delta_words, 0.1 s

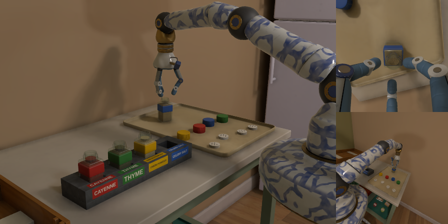R -9 324 1324, 0 100 2, -100 0 3, 43, tips 0 -30 147, 26 15 147, -25 15 146. Base. Camera 444, 0 29 96, 100 0 0

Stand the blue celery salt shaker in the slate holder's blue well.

R left 1 up 1 tipaway 0 open 1i500500500 B500500500
